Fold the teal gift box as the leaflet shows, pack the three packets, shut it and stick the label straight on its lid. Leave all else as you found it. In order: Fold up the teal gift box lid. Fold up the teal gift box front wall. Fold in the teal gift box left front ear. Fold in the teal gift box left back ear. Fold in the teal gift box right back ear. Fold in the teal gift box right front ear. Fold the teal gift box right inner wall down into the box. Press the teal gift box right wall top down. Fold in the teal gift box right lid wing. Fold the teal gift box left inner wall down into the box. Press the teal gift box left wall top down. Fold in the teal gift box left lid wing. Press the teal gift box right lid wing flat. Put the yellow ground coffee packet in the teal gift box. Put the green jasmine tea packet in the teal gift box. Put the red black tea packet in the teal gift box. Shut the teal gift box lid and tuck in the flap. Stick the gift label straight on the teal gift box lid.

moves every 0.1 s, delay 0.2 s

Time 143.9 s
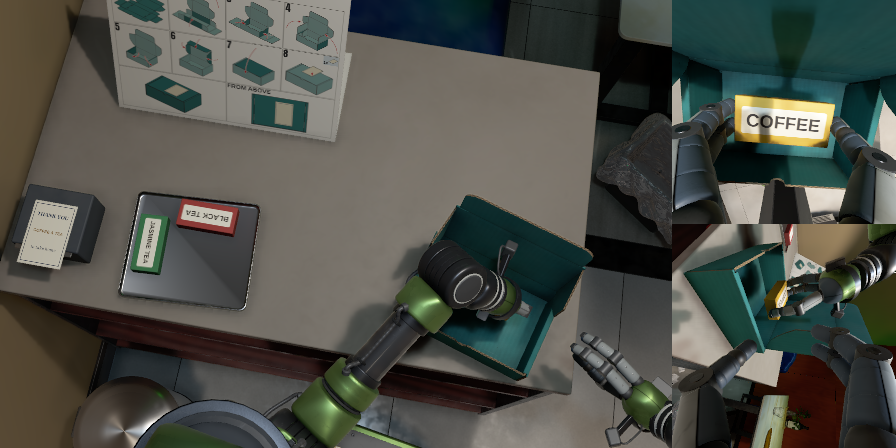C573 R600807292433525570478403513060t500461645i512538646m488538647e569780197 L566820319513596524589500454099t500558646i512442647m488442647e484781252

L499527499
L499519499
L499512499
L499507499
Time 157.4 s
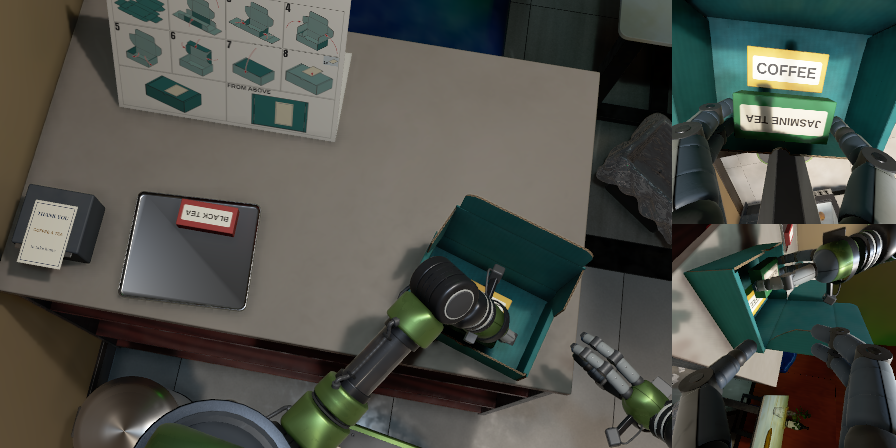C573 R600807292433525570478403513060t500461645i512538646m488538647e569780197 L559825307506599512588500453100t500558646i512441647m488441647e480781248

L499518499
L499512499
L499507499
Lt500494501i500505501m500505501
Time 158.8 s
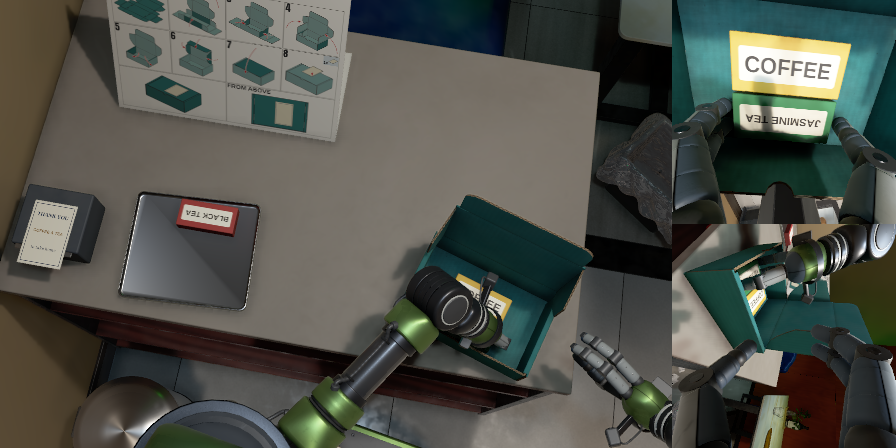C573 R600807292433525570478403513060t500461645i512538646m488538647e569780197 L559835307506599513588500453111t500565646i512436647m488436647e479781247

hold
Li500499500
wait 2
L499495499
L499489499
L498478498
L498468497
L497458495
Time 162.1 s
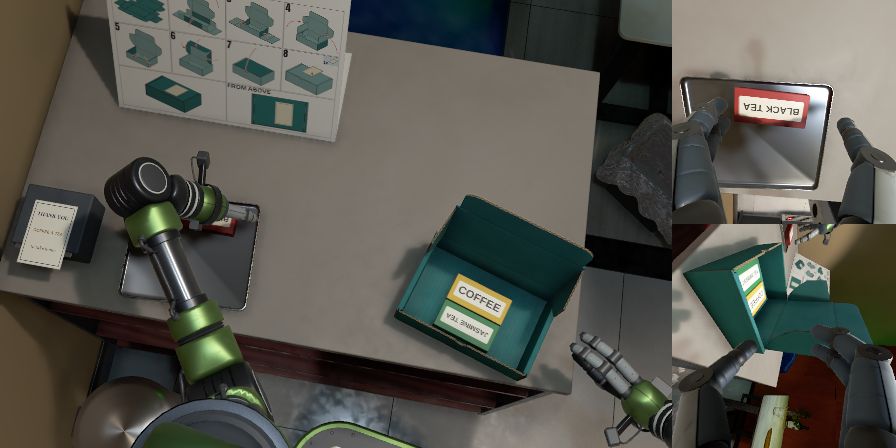C573 R599807292433525570478403513060t500461645i512538646m488538647e569780197 L446825357503598520599500484121t500570646i512431647m488432647e464777272

hold
hold
hold
hold
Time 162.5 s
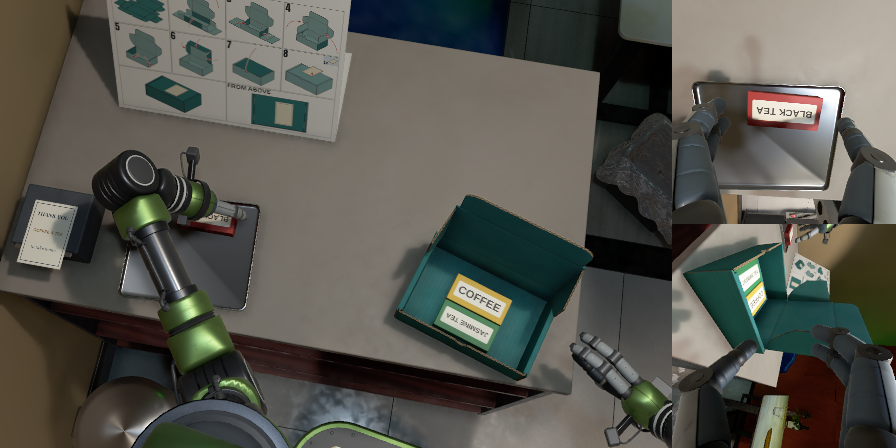C573 R600807292433525570478403513060t500461645i512538646m488538647e569780197 L444825357503598519598500483121t500570646i512431647m488432647e463776272

hold
L501499499
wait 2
L502506500
L502514500
L501520500
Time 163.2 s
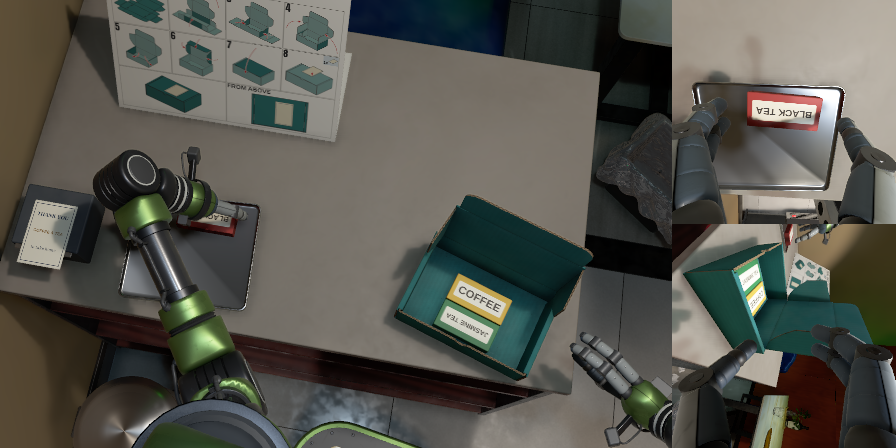C573 R600807292433525570478403513060t500461645i512538646m488538647e569780197 L445825357503598519598501483121t500570646i512431647m488432647e464776272

L500521500
L500519499
L501515499
L501510499
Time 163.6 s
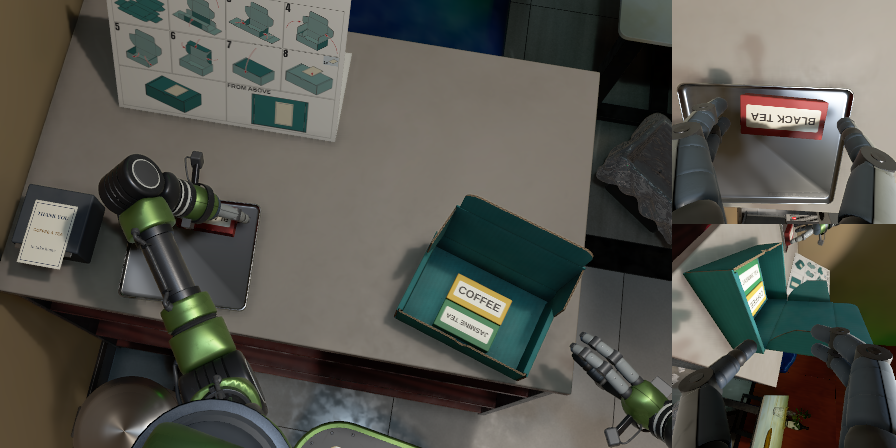C573 R600807292433525570478403513060t500461645i512538646m488538647e569780197 L445832358503598519598501482121t500570646i512431647m488432647e464776272

L501506499
L500502499
hold
hold
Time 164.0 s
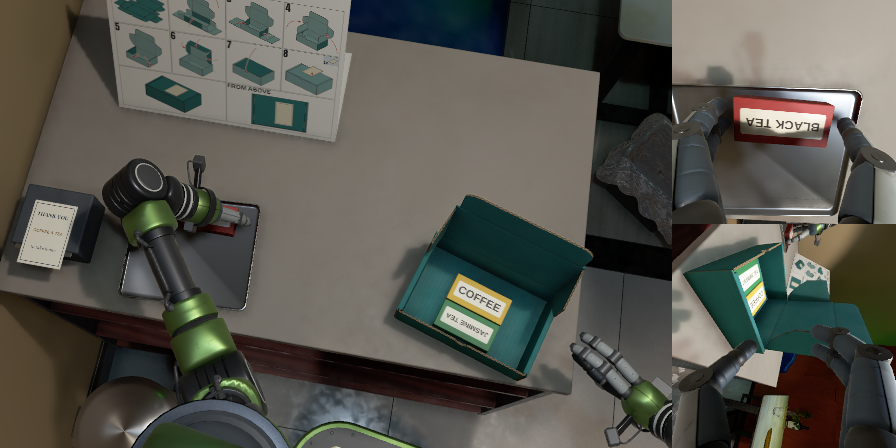C573 R600807292433525570478403513060t500461645i512538646m488538647e569780197 L445835358503598519598501482121t500570646i512431647m488432647e464776272

Lt500492500i500508500m500508500
Lt500488500i500512500m500511500
Lt500489500i500511500m500511500
Lt500499500i500501500m500500499
Lt500497501i500501501m500501501
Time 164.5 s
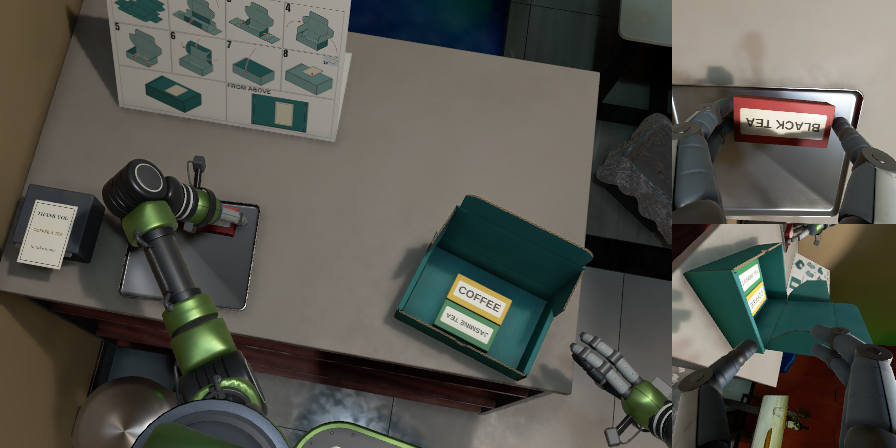C573 R600807292433525570478403513060t500461645i512538646m488538647e569780197 L445835358503598519598501483104t500561646i512440647m488440647e464776272

Lt500493501i500504501m500504501
Lt500490501i500508501m500508501
hold
Li500508501m500508501
Lt500492501
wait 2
L500494499
L502490499
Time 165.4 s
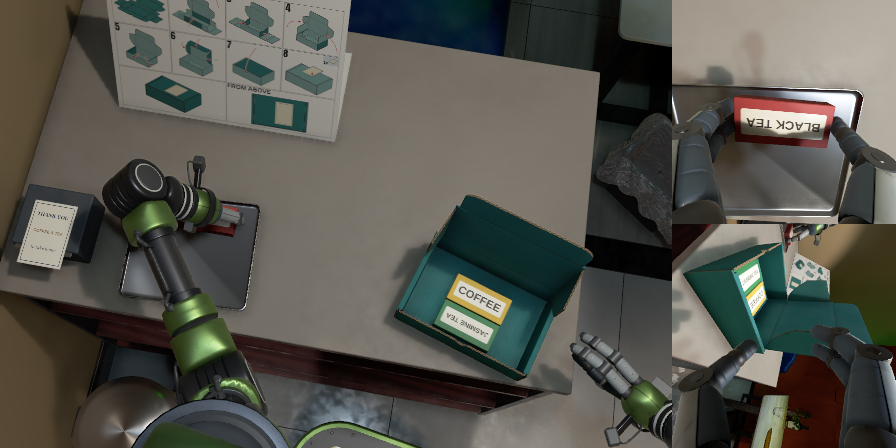C573 R600807292433525570478403513060t500461645i512538646m488538647e569780197 L445835358503598519598501483100t500558646i512441647m488441647e464776272

L508486497
L519485493501500500500
L536483487
L551481481
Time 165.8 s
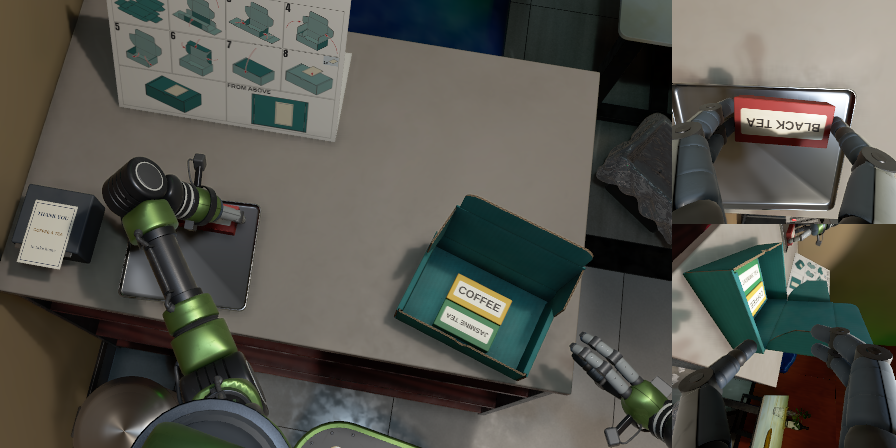C573 R599807292433525570478403513060t500461645i512538646m488538647e569780197 L447832357503598519598501483100t500558646i512441647m488442647e465777271

L563480477
L568480474499502499500
L571480473499503499500
L571480472499504499500
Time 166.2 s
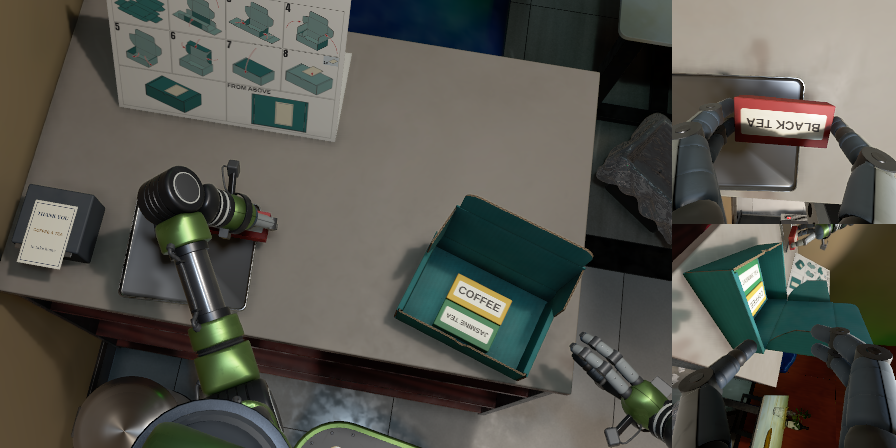C573 R600807292433525570478403513060t500461645i512538646m488538647e569780197 L463826352502598520598501483100t500558646i512441647m488442647e470779263

L571480471499505499500
L570481471500506499500
L570481470500506499500
L570482470501506498500
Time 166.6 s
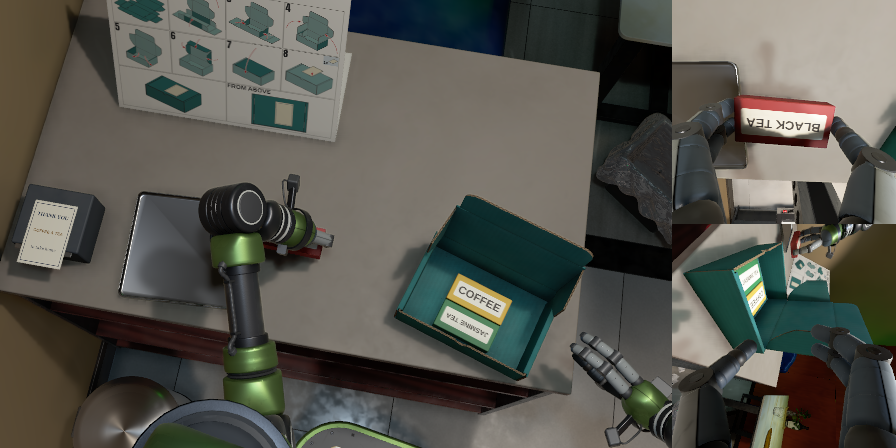C573 R600807292433525570478403513060t500461645i512538646m488538647e569780197 L488820343503598518598501478100t500558646i512441647m488442647e476781253

L570483469501507498500
L570484469501507498500
L571487469500508498500
L572490469500508498500
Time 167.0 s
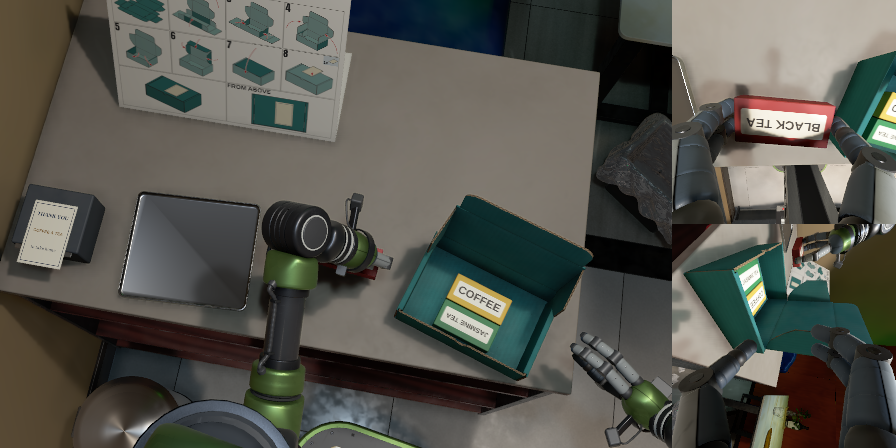C573 R600807292433525570478403513060t500461645i512538646m488538647e569780197 L515813331506598519595500470100t500558646i512441647m488442647e477781245

L572495470500509499500
L572498471500508500500
L573502471500508500500
L571505472500507500500
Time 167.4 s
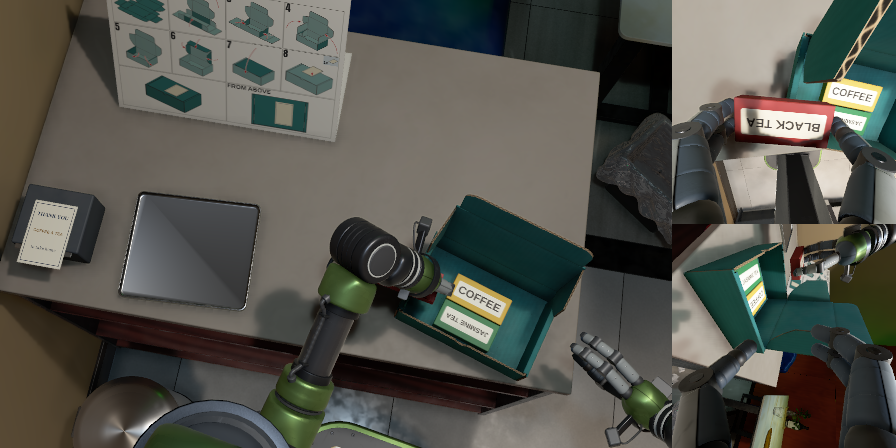C573 R600807292433525570478403513060t500461645i512538646m488538647e569780197 L539811321508598519592500461100t500558646i512441647m488442647e478781246

L559506477500506500500
L544505484499505500500
L525503491
hold
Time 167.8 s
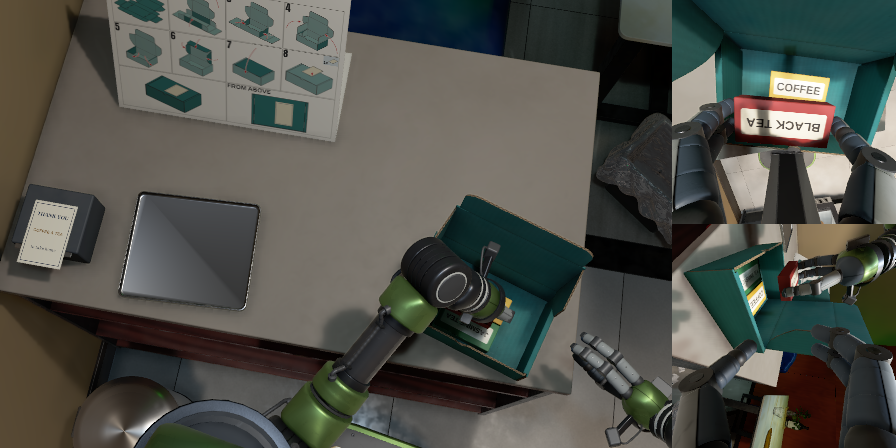C573 R600807292433525570478403513060t500461645i512538646m488538647e569780197 L558812314508598518589501455100t500558646i512442647m488442647e482781250

L503500498500500499500
hold
hold
hold
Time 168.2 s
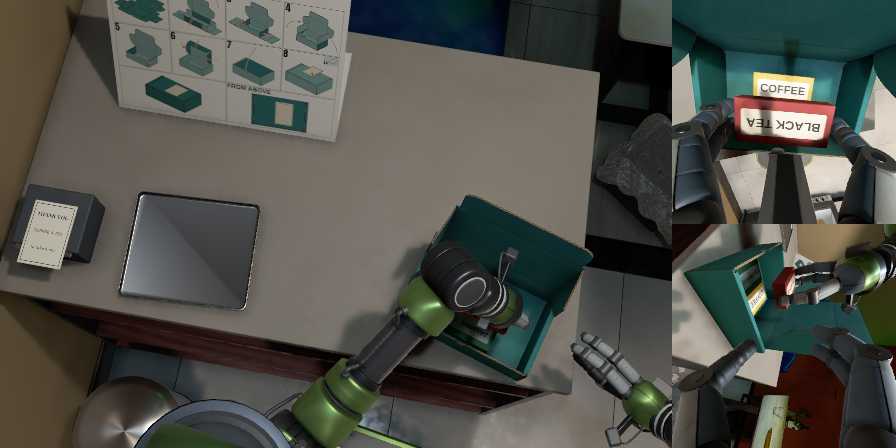C573 R600807292433525570478403513060t500461645i512538646m488538647e569780197 L563813313508598517588501453100t500558646i512441647m488442647e484781252

hold
hold
L498500500
hold
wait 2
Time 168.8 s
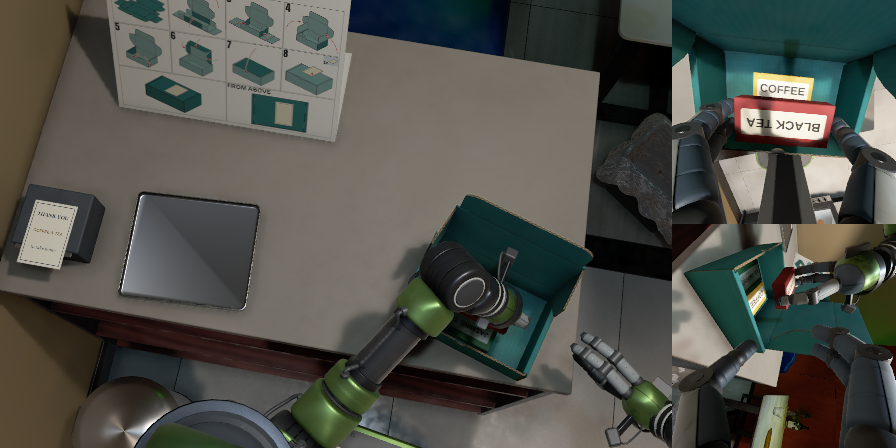C573 R600807292433525570478403513060t500461645i512538646m488538647e569780197 L563813313509598517589500454100t500558646i512441647m488442647e484781252

hold
L502506504
L504514508
L503524507
L502531504
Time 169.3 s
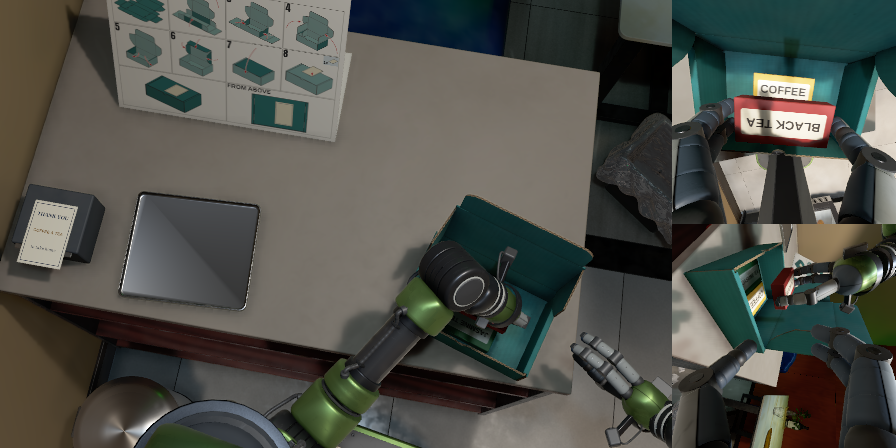C573 R600807292433525570478403513060t500461645i512538646m488538647e569780197 L563815314509598517589500454100t500558646i512441647m488442647e485781252

L500531501
L499527499
L499519499
L499512499
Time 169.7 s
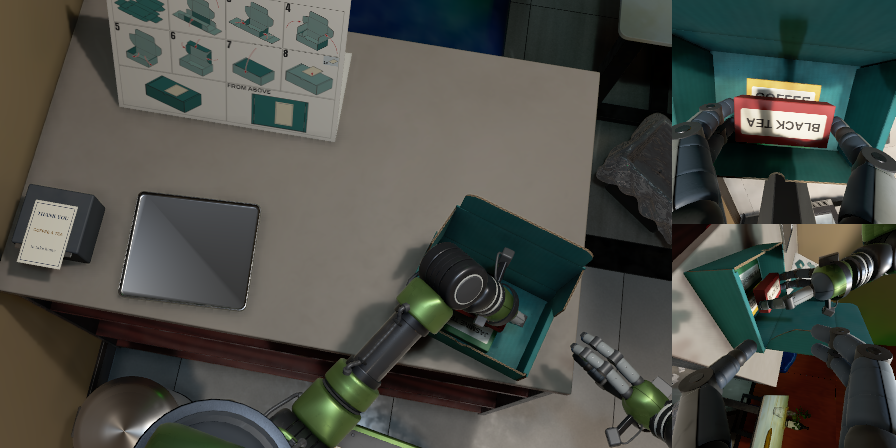C573 R600807292433525570478403513060t500461645i512538646m488538647e569780197 L564824315508598517589500454100t500558646i512441647m488442647e484781252

L499507499
L499504499t500494501i500505501m500505501
Lt500498500i500502500m500502500
Lt500501500i500499500m500499500
